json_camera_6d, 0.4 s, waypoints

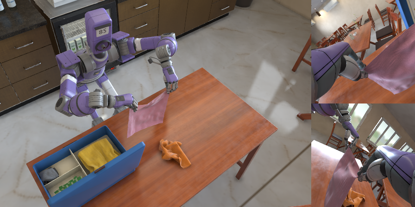R -118 16 1466, 38 47 79, 87 -46 -15, 0, tips 13 41 126, 22 50 126, 3 48 127, -13 47 122. L 75 -70 1594, -1 80 60, -46 -53 71, 0, tips 14 -40 125, 21 -50 125, 4 -44 124, -12 -47 121. Base. Camera 1486, 3 -64 -77
{"right": {"position": [-0.118, 0.016, 1.466], "rotation": [-0.297, -0.752, 0.588, 0.874, -0.463, -0.150], "gripper": 0.000, "thumb": [0.013, 0.041, 0.126], "index": [0.022, 0.050, 0.126], "middle": [0.003, 0.048, 0.127], "ring": [-0.013, 0.047, 0.122]}, "left": {"position": [0.075, -0.070, 1.594], "rotation": [-0.890, 0.266, -0.370, -0.456, -0.532, 0.713], "gripper": 0.000, "thumb": [0.014, -0.040, 0.125], "index": [0.021, -0.050, 0.125], "middle": [0.004, -0.044, 0.124], "ring": [-0.012, -0.047, 0.121]}, "base": [0.000, 0.000, 0.000]}

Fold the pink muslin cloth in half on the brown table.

{"right": {"position": [-0.111, 0.042, 1.478], "rotation": [-0.265, -0.744, 0.613, 0.888, -0.437, -0.146], "gripper": 0.000, "thumb": [0.017, 0.057, 0.120], "index": [0.020, 0.040, 0.122], "middle": [0.004, 0.043, 0.124], "ring": [-0.013, 0.048, 0.122]}, "left": {"position": [0.086, -0.070, 1.580], "rotation": [-0.887, 0.333, -0.319, -0.457, -0.539, 0.707], "gripper": 0.000, "thumb": [0.016, -0.054, 0.120], "index": [0.020, -0.041, 0.122], "middle": [0.004, -0.043, 0.123], "ring": [-0.012, -0.047, 0.121]}, "base": [0.000, 0.000, 0.000]}
